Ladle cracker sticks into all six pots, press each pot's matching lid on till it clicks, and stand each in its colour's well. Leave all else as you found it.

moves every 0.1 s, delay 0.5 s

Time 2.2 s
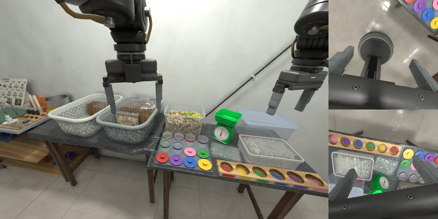C526 R600547340500600500402500478110e607481276 L482538327500600500598500522110e451475258 E487526

R500477500e500478500 L500477499e500478500
R499478500e500478500 L500478500e500478500
R499479500e501479500 L500479500e500478501
R500477500e500478500 L500478500e500478500
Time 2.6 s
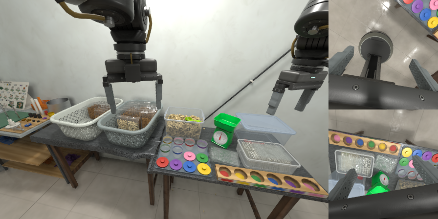C526 R600547340500600500402500478110e607481276 L482538327500600500598500522110e451475258 E487526

R500477500e500478500 L500477500e500478500
R500478499e500478500 L499478500e500478500
R500478499e499478500 L499477499e500478500
R500477500e499478500 L500478500e500478499
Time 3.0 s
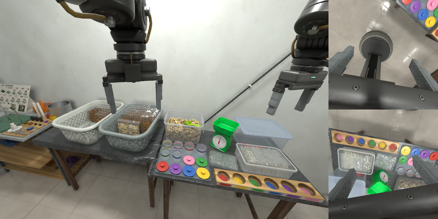C526 R600547340500600500402500478110e607482277 L482539327500600500597500522110e451476258 E487526

R500478500e500478500 L500478500e500478500
R500479500e501479500 L500480500e500478501
R500479500e501478500 L500478500e499478500
R500477500e500478500 L500477500e500478500
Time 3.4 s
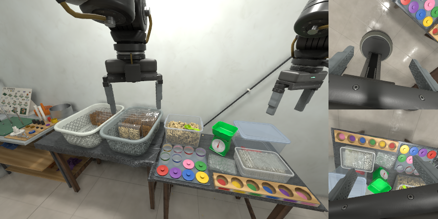C526 R600547340500600500402500478110e607481276 L482538327500600500598500522110e451475258 E487526

R499478500e500478500 L500478499e500478500
R499478499e500478500 L500479499e500478500
R500479499e501478500 L499479500e500478500
R500477500e500478500 L499477500e500478500
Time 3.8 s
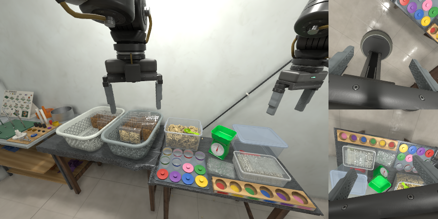C526 R600547340500600500402500478110e607481276 L482539327500600500598500522110e451475258 E487526

R500478500e500478500 L500478500e500478500
R500478500e500478500 L500478500e500478500
R500477500e500477500 L500477500e500478500
R499477500e500477500 L500477499e500477500
